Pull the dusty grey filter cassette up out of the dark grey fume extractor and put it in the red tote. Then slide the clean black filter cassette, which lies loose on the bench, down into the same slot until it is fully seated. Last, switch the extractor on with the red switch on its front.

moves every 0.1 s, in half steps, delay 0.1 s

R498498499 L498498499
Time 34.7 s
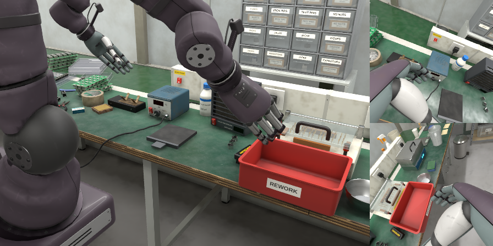C525 R539573428507564576582540459114t515476637i521609641m504609641r487610636l472611618e440476379 L450578543568566468494462408114t515524637i521391641m504391641r487390636l472389618e380486464

hold
Ri501500500r500488501l500497502
Ri502500500m501500500r501451491l498472508
Ri502500500m502500500r502430464l501433494
Rm502500500r503443438l505426459
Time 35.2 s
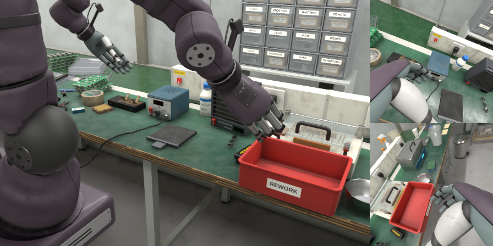C525 R539573428507564576582540459114t515476637i523609641m505609641r488572631l470590625e440476379 L450578544568566468494462408114t515524637i521391641m504391641r487390636l472389618e380486464

Rr502475453l506459441
Rl504491458
Rr501500492l501503483
Rt500501500i500499500m500499500r500500494l501501494
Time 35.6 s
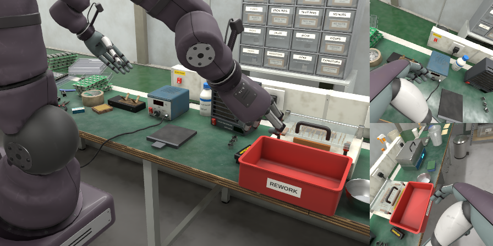C525 R539573428507564576582540459114t515475637i523609641m506609641r491532576l477531567e440476379 L450578544568566468494462408114t515524637i521391641m504391641r487390636l472389618e380486464

R497500505503500499500t500511502i500488500m500488500
R496502521506500496500t500514502
R491504547514500491500t500515502i501489500m500488500
R488508577523500487500i501489500m500488500
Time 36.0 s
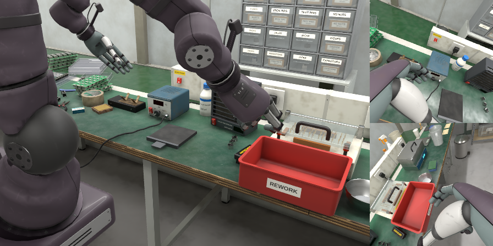C525 R539573430508563578582540459097t515486639i523598641m506598641r491532570l478532563e440476378 L450578544568566468494462408114t515524637i521391641m504391641r487390636l472389618e380486464

R481512607529502483500i500488500m500488500
R480516631535504480500i500488500m500488500
R477516637535506480500t500504498i500490500m500490500
R480514627532506481500t500509499i500495500m500495500
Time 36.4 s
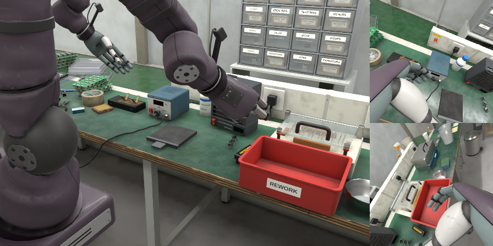C525 R537575449514548587586538465074t515494640i524583641m506583641r491532570l478532563e451476373 L450578544568566468494462408114t515524637i521391641m504391641r487390636l472389618e380486464

R483510617527508482500t500510500i500497500m500497500
R484508613525510481500t500502500i500496499m500496499l500500499e708580494 L499498497
R484510615523512482500i500499500m500499500e701598534
R483514621521514481500t500503500e683614576
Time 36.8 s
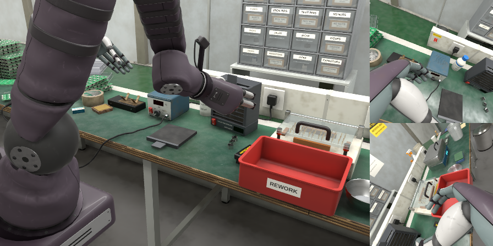C525 R535576470523531592588534467060t515502640i524577640m506577640r491532570l478532562e482484368 L450578543568566469494462408114t515524637i521391641m504391641r487390636l472389618e380486464

R482516632517518480500t500509500i499497500m500497500r500501498l500500499
R482518639516522477500t500504500i500501500m500501500r500501500l500500501
R482518648514526473500i500501500m500501500l500500501
R483520655510530471500r500500501
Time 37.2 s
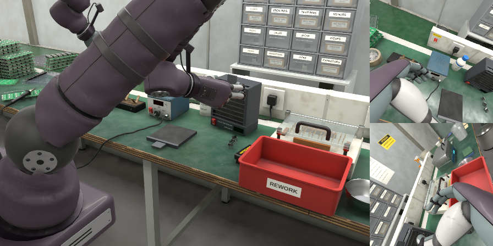C525 R533578493535518592588527461054t515507640i524577641m506577640r491533570l478532562e510504385 L450578544568567469495462408114t515524637i521391641m504391641r487390636l472389618e380486464

R487520662505532469500
R492522660501534467500e472624695
R498522648499532468500
R506520629498530470500
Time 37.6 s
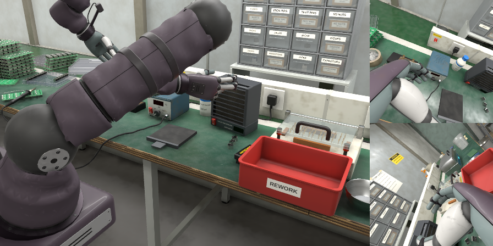C525 R532581521554508584583512446056t515506640i524578641m506578640r491533570l478532563e514525418 L450579544568566469495462408114t515524637i521391641m504391641r487390636l472389618e380486464

R509514597498524477500
R511508566499516484500
R509502536500508491500
R506500514500504496500
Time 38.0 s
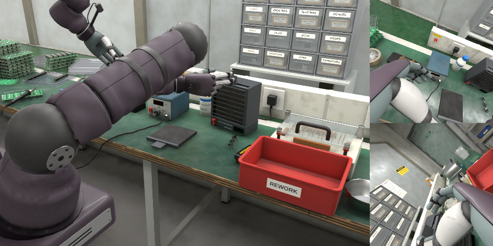C525 R534583537565501576576501435056t515506640i524578641m506578640r491533570l478532563e504539439 L450579544568566469494462408114t515524637i521391641m504391641r487390636l472389618e380486464

hold
hold
R501498498
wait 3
R502496496
hold
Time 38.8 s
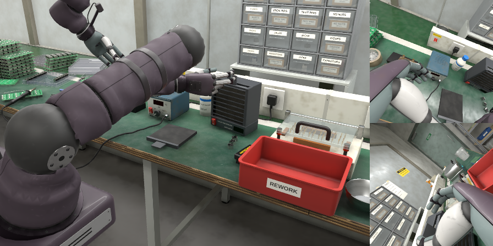C525 R535584538566500575575500434056t515506640i524578641m506578640r491533570l478532563e503541441 L450578544568566468494462408114t515524637i521391641m504391641r487390636l472389618e380486464

hold
hold
R504502502
R508510506
R517520515
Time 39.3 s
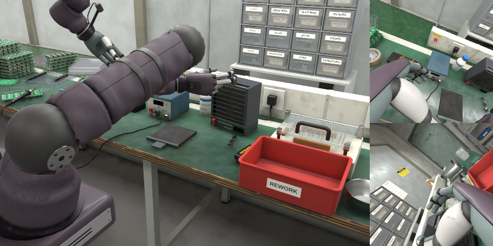C525 R535583538566500575575500434056t515506640i524578641m506578640r491533570l478532563e503541441 L450578544568566468494462408114t515524637i521391641m504391641r487390636l472389618e380486464

R527530523
R533534528
R535536529
R530528529
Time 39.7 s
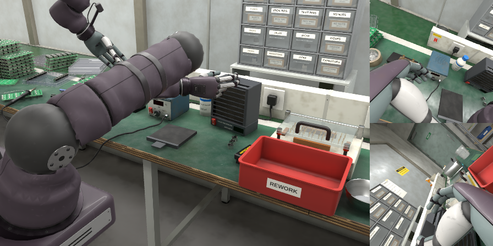C525 R539588542566500575575500434056t515506640i524578641m506578640r491533570l478532563e502546443 L450579544568566468494462408114t515524637i521391641m504391641r487390636l472389618e380486464

R524518524
R516508517
R512502511
hold
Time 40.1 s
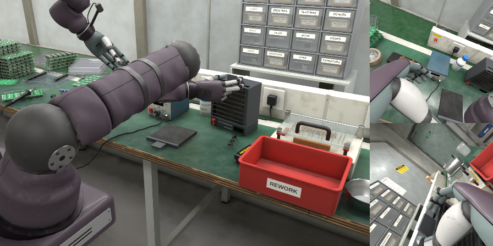C525 R544592546566500575575500434056t515506640i524578641m506578640r491533570l478532563e500551445 L450579544568566468494462408114t515524637i521391641m504391641r487390636l472389618e380486464

hold
hold
Rt500506500i500495500m500495500
hold
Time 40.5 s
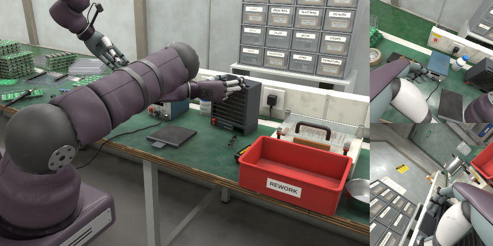C525 R545593547566500575575500434056t515506640i524578641m506578640r491533570l478532563e500551446 L450578544568566468494462408114t515524637i521391641m504391641r487390636l472389618e380486464

Ri500495500m500495500
Rt500501500i500495500m500495500
Ri500495500m500495500
Rt500501500i500495500m500495500
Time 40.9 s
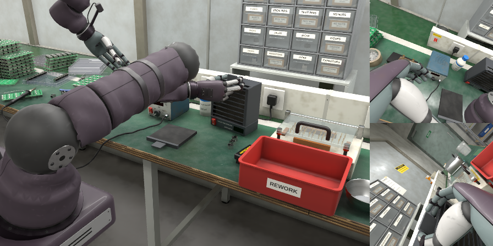C525 R545593547566500575575500434043t515512640i524570641m506570640r491533570l478532563e500551446 L450578544568566468494462408114t515524637i521391641m504391641r487390636l472389618e380486464

Rt500502500i500495500m500495500
Rt500504500i500495500m500495500
Rt500500499i500495500m500495500
Rt500506499i500498499m500498499
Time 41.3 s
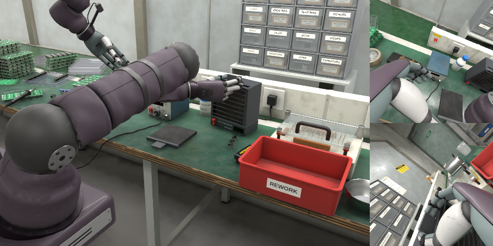C525 R545592547566500575575500434037t515512640i524565641m506565641r491533570l478532563e500551446 L450579544568566468494462408114t515524637i521391641m504391641r487390636l472389618e380486464

Rt501519497i499493497m500494497r500500497l500500497
Rt502530494i498489496m500489495r500500496
Rt502531493i498486495m500486494l500500497
Rt502531493i498484495m499484494r500501496l500501497
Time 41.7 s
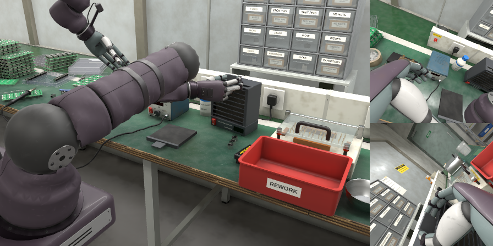C525 R545592547566500575575500434034t515515639i524564640m506564640r491533567l478532560e500551446 L450579544568566468494462408114t515524637i521391641m504391641r487390636l472389618e380486464

Rl500501497
Rr500501497l500501497
Rt502531492r500501497l500501497
hold
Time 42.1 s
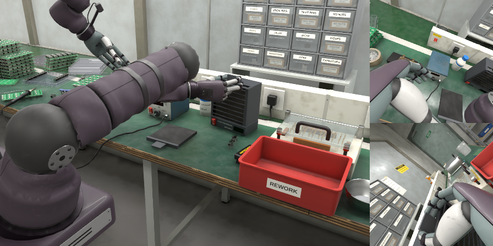C525 R545592547566500575575500434034t515515640i524563640m506564640r491534563l478533556e500551446 L450578544568566468494462408114t515524637i521391641m504391641r487390636l472389618e380486464

Rr500501497l500501497
R499492497
R499480497r500501497l500501498
R499458497
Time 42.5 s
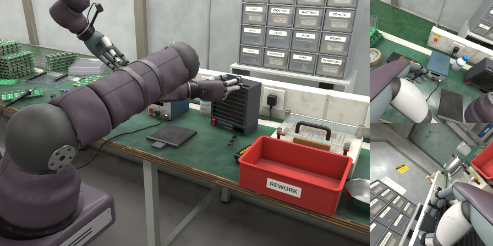C525 R545592547566500575575500434034t515515640i524564640m506564641r491535559l478534553e500551446 L450579544568566468494462408114t515524637i521391641m504391641r487390636l472389618e380486464

R498436499
R498412499
R498392499
R499378497e503440477
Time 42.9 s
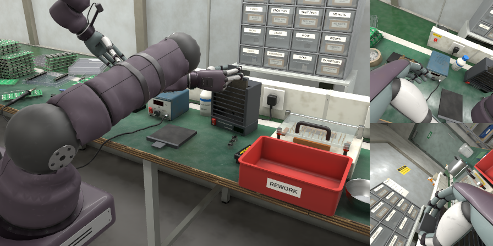C525 R545581547566500575575500434034t515515640i524564640m506564641r491536558l478535552e500546444 L450579544568566468494462408114t515524637i521391641m504391641r487390636l472389618e380486464

R499372497e501440476
R500376491498498499500e505438469
R500384482494494495500
R499402466487486491500
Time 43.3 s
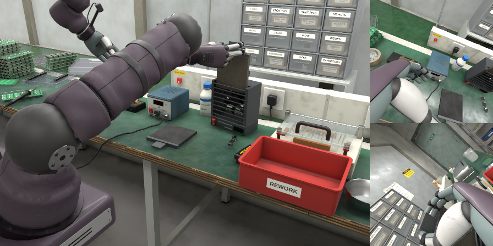C525 R545560547565501576576499435034t515515640i524564640m506564641r491536558l478535552e501535440 L450578544568566468494462408114t515524637i521391641m504391641r487390636l472389618e380486464

R502426445478476486500
R505454424469466482500
R513482405460458477500
R518508395453454474500
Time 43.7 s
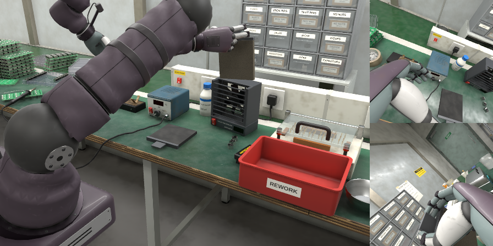C525 R545549538554506584584485447034t515515640i524564640m506564641r491536558l478535552e505520426 L450579544568566468494462408114t515524637i521391641m504391641r487390636l472389618e380486464

R525526389448454471500
R529540391445456472500
R533548391442456473500
R534552394441458474500
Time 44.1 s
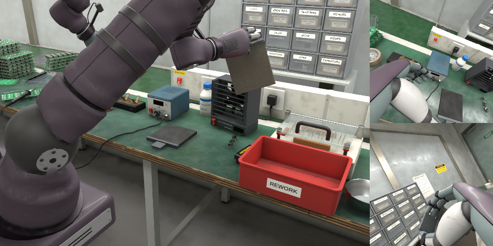C525 R548554521533526591589459480034t515515640i524564640m506564641r491536558l478535552e507505402 L450578543568566468494462408114t515524637i521391641m504391641r487390636l472389618e380486464

R535556397439460475500
R534560398438462477500
R536564399436464481500
R537568402434466484500
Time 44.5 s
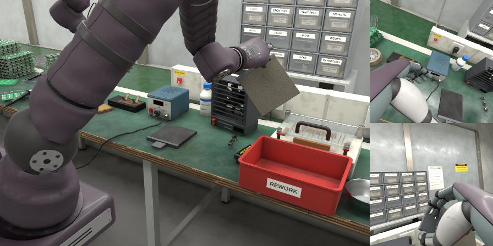C525 R554566503518554582582445518034t515515640i524564640m506564641r491536558l478535552e502496385 L450578543568566468494462408114t515524637i521391641m504391641r487390636l472389618e380486464

R539572406433468486500
R537578411431468489500
R537584415429470493500
R536588422430470496500
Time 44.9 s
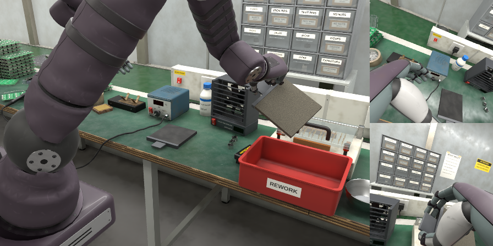C525 R560580486510581558571454553034t515515640i524564640m506564641r491536558l478535552e498492379 L450578543568566468494462408114t515524637i521391641m504391641r487390636l472389618e380486464

R530594432433470499500
R527594442436472503500
R522590453439476505500
R518576464449480503500
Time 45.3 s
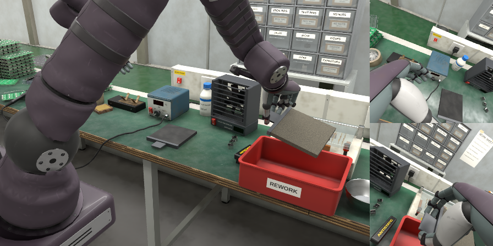C525 R565598473502597523559480578034t515515640i524564640m506564641r491536558l478535552e499493385 L450578543568566469494462408114t515524637i521391641m504391641r487390636l472389618e380486464

R512558477462484503500
R507540486475490501500
hold
hold
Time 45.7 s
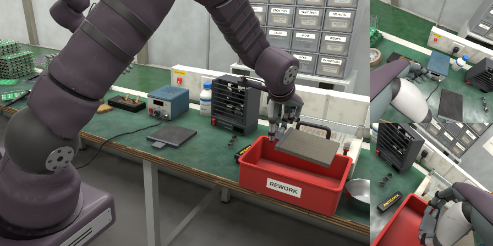C525 R568608468499600502552499585034t515515640i524564640m506564641r491536558l478535552e500497396 L450578543568566469494462408114t515524637i521391641m504391641r487390636l472389618e380486464

hold
hold
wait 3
R496498500
R496498500499500502500
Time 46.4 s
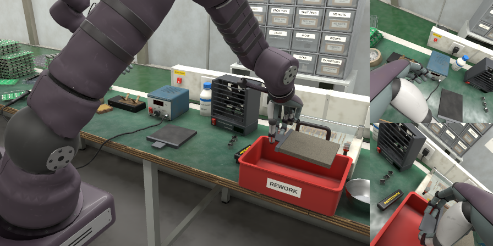C525 R568608468500600501552500585034t515515640i524564640m506564641r491536558l478535552e500497398 L450578543568566468494462408114t515524637i521391641m504391641r487390636l472389618e380486464

R496498500
Rt503531492m500484492r500501500l499501500
hold
hold
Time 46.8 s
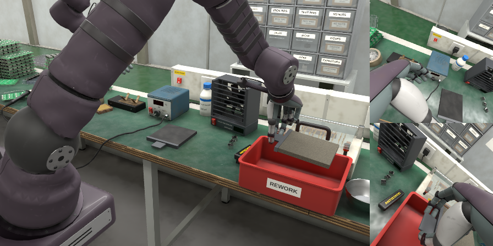C525 R567609468499600500552500585034t515515640i524564640m506564641r491536558l477535552e500497398 L450578543568566468494462408114t515524637i521391641m504391641r487390636l472389618e380486464

R498508499
R497522501
R496546500
R495566502
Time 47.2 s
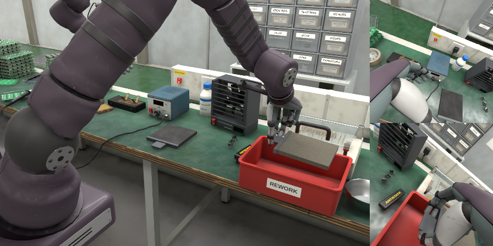C525 R567611468499600500552500586034t516515640i524564640m506564640r491537558l477536552e501498399 L450578543568566468494462408114t515524637i521391641m504391641r487390636l472389618e380486464

R496582500
R497592501501500498500
R498592499
R498586499
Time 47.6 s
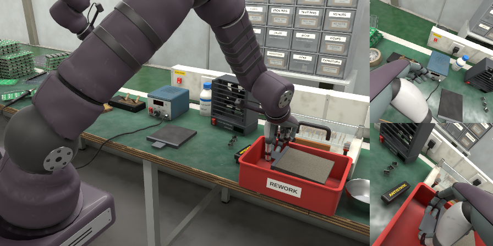C525 R567625469499600500552500586034t516515640i524564640m506564640r491537558l477536552e506504402 L450578544568566469494462408114t515524637i521391641m504391641r487390636l472389618e380486464

R498570499
R499554497
R498534499
R499520497t501524495i498488496m500488495
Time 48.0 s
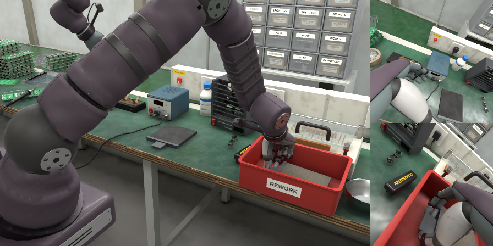C525 R567637468499600500552500586034t516515640i524564640m506564640r491537558l477536552e511511405 L450578543568566469494462408114t515524637i521391641m504391641r487390636l472389618e380486464

R498508499t500508499i499496499m500496499
Rt500499500i500501500m500501500
R498500499t500497500i500503500m500503500
Rt500496500i500505500m500505500
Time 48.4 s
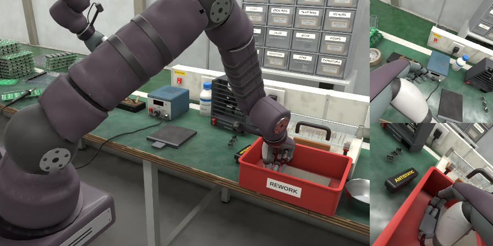C525 R567639468499600501552500586037t516513640i524565641m506565641r491537558l477536552e512513406 L450578543568566468494462408114t515524637i521391641m504391641r487390636l472389618e380486464

Rt500489500i500514500m500514500r500498505l501498504
Rt499488500i500514500m500512500r500498506l501496507
Ri500512499m500510499r500498506l501497507
Rt499496499i500506499r500498506l500499505
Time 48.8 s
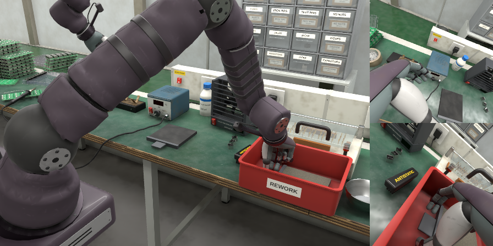C525 R567639468499600501552500586061t515502640i524579641m507578640r491535563l478532558e512513406 L450578543568566468494462408114t515524637i521391641m504391641r487390636l472389618e380486464

Rt500501500i500499500m500499500r500498506l500500504
Rt501511500i499492500m500492499r500499502l500500501
Rt501523499i499486499m499487498r500501497l500501497
Rt502530497i499485498m499486497r500500496l500500497
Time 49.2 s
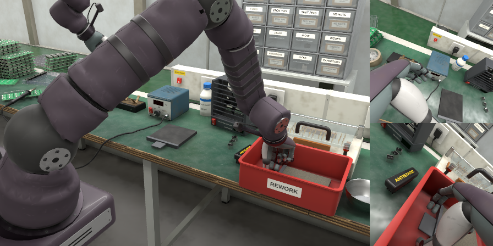C525 R567639468499600500552500585054t515506639i523577640m507575639r491533568l478532561e512513406 L450578543568566468494462408114t515524637i521391641m504391641r487390636l472389618e380486464

Rt500495500i501504501m500506502r500499503l500499502
Rt499485501
R498492499t499483500i501509501m501510502
R498478499t499488500i500503500m500503500
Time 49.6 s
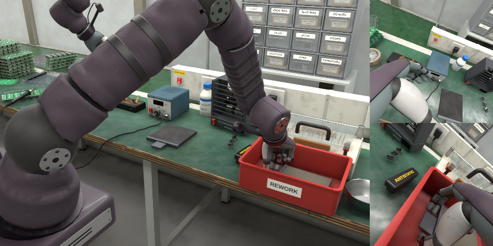C525 R567639469499600500552500586054t515508640i524577641m506577641r491532570l478531562e512513406 L450578543568566468494462408114t515524637i521391641m504391641r487390636l472389618e380486464

R498454499t500497500
R497424501t500503500i500499500m500499500
R492400503504496497500t500505500m500499500
R482384504507490495500i500499500
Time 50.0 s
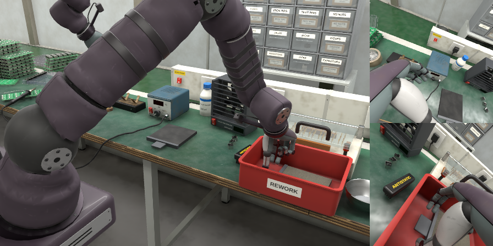C525 R567631469500600501552500585060t515504639i524579641m506579641r491532570l478531562e510509404 L450578543568566468494462408114t515524637i521391641m504391641r487390636l472389618e380486464

R465388511513482489500
R446402517521474481500
R425426527526464475500
R410448535530456468500
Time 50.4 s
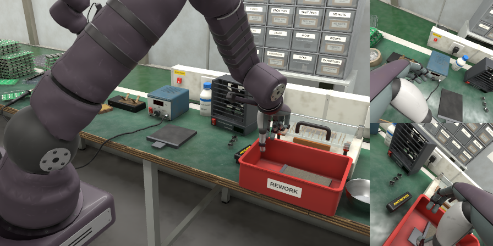C525 R561613471507599510541488590057t515506639i524578641m506578641r491532570l478531562e504499394 L450578543568566468494462408114t515524637i521391641m504391641r487390636l472389618e380486464

R395464543530450464500
R382478550528446463500
R371486558524444463500
R364494563517442464500
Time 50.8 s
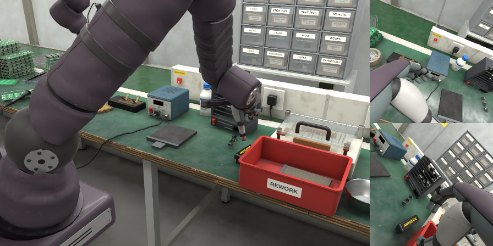C525 R544607480521593529509468594057t515506639i524578641m506578641r491532570l478531562e505498380 L450578543568566468494462408114t515524637i521391641m504391641r487390636l472389618e380486464

R360502567507442465500
R357508568495440470500
R359512569485440477500
R363514569475440483500
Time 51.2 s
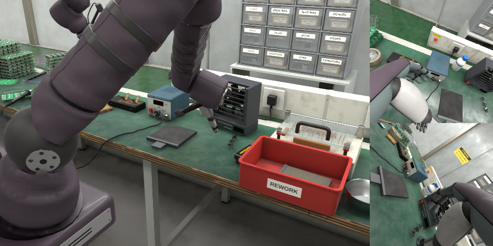C525 R521608492527588540470468590057t515506639i524578641m506578641r491532570l478531562e506499384 L450578544568566468494462408114t515524637i521391641m504391641r487390636l472389618e380486464

R368518569467442490500
R375524568461442498500
R384534564455444504500
R397544560453446512500e537584598
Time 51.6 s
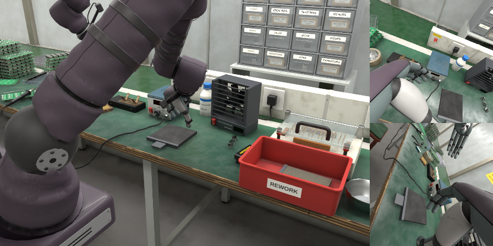C525 R498612504519593531439487578057t515506639i524578641m506578641r491532570l478531562e504500397 L450578544568566469494462408114t515524637i521391641m504391641r487390636l472389618e380486464

R413550552454450515500
R429552542460456517500
R448548532467462517500
R465538520475472514500
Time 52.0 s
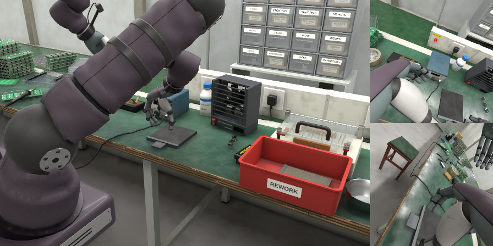C525 R483621511505599509420499559057t515506639i524578641m506578641r491532570l478531562e510515414 L450579544568566469494462408114t515524637i521391641m504391641r487390636l472389618e380486464

R478526511484482510500
hold
R496504500
hold
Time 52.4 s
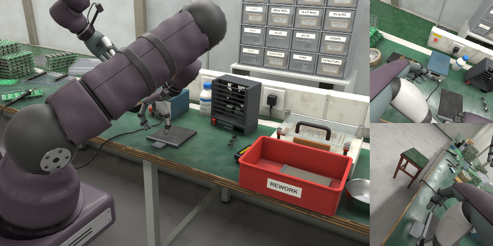C525 R479625513500600500414500551057t515506639i524578641m506578641r491532570l478531562e512526422 L450579544568566469494462408114t515524637i521391641m504391641r487390636l472389618e380486464

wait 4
R501498498
hold
hold
hold
R499508497
R499518497
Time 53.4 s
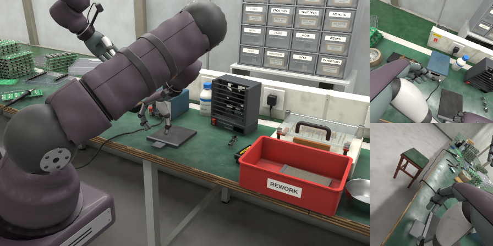C525 R480626513500600500414500551057t515506639i524578641m506578641r491532570l478531562e512527422 L450578544568566468494462408114t515524637i521391641m504391641r487390636l472389618e380486464

R501536498
R501548498
R501554498
R500554500
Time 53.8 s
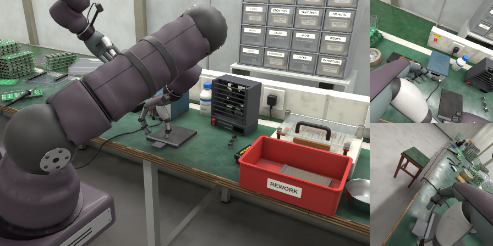C525 R480631513499600500414500551057t515506639i524578641m506578641r491532570l478531562e513529424 L450578544568566468494462408114t515524637i521391641m504391641r487390636l472389618e380486464

R500544500
R500534500
R501522498500500500500
R499514497
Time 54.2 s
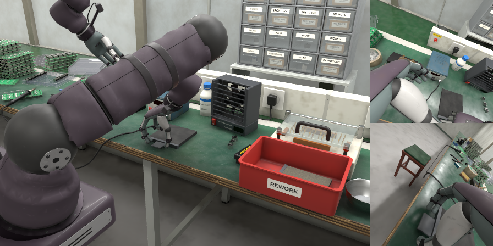C525 R480638513499600500414500551057t515506639i524578641m506578641r491532570l478531562e513534426 L450579544568566468494462408114t515524637i521391641m504391641r487390636l472389618e380486464

hold
Rt500504500i500495500m500495500
hold
Ri500495500m500495500
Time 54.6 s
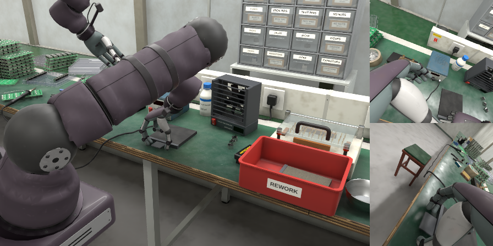C525 R480640513500600499414500551057t515506639i524577640m506577640r491532570l478531562e514535426 L450578543568566468494462408114t515524637i521391641m504391641r487390636l472389618e380486464

Rt500504500i500495500m500495500
Rt500504500i500495500m500495500
Rt500504500i500495500m500495500
Rt500499500i500495500m500495500
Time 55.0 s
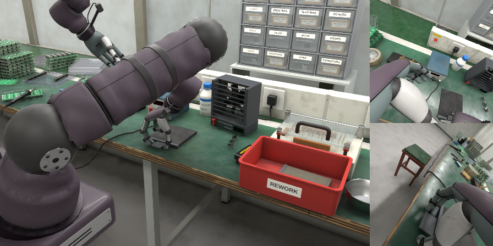C525 R480640513500600499414500551047t515508640i524571640m506570640r491532570l478531562e514535426 L450578544568566468494462408114t515524637i521391641m504391641r487390636l472389618e380486464

Ri500495500m500495500
Ri500495500m500495500
Ri500495500m500495500
Ri499495500m500495500
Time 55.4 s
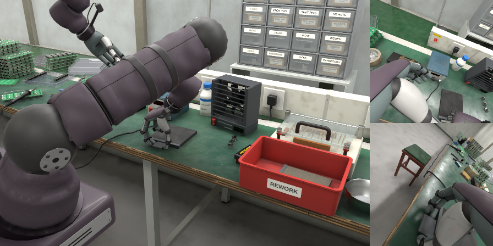C525 R480640513499600499414500551043t515507639i524567641m506564640r491532570l478531562e513535426 L450579544568566468494462408114t515524637i521391641m504391641r487390636l472389618e380486464

Ri499495500m500495500
Ri500495500m500500499
Ri500495500m500501500
Ri500495500
